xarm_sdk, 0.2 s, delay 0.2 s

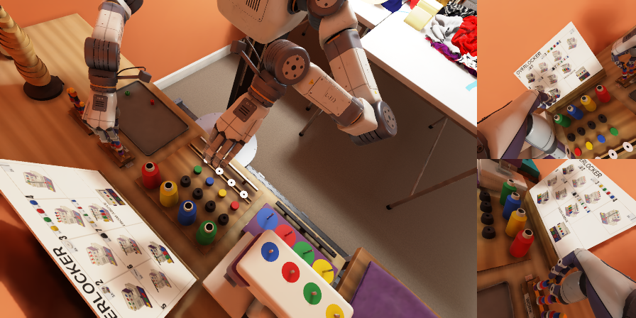R 631 0 897, 0 0 -100, 77 64 -1, 4, tips 15 35 124, 24 55 126, 6 54 126, -10 42 58, -22 40 53. L 501 290 1074, 0 0 -100, -100 0 0, 96, tips 15 12 123, 21 -106 124, 4 -106 125, -13 -107 122, -28 -104 102. Base. Camera 790 449 1550, -50 -19 -85, -65 73 22
right.set_servo_cartesian([631.2, -0.1, 897.4, -179.7, 0.1, 129.7])
right.set_gripper_position(39)
right.move_thumb(14.8, 35.4, 124.1)
right.move_index(24.3, 55.1, 125.7)
right.move_middle(6.2, 54.4, 125.6)
right.move_ring(-9.8, 41.8, 57.7)
right.move_little(-21.7, 40.4, 52.8)
left.set_servo_cartesian([500.6, 290.2, 1073.5, 179.9, 0.0, -90.0])
left.set_gripper_position(850)
left.move_thumb(15.0, 12.0, 123.1)
left.move_index(21.1, -105.7, 124.2)
left.move_middle(4.0, -106.2, 125.3)
left.move_ring(-12.6, -106.9, 121.5)
left.move_little(-28.2, -104.4, 102.2)
base.move(0.0, 0.0, 0.0)

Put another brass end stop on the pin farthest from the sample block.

right.set_servo_cartesian([630.4, 0.8, 892.8, -179.9, 0.2, 129.7])
right.set_gripper_position(0)
right.move_thumb(15.7, 42.8, 122.1)
right.move_index(23.0, 50.9, 124.6)
right.move_middle(6.0, 51.2, 124.3)
right.move_ring(-9.9, 41.3, 57.9)
right.move_little(-21.4, 40.4, 52.7)
left.set_servo_cartesian([500.4, 290.4, 1073.6, 179.9, 0.0, -90.0])
base.move(0.0, 0.1, 0.0)
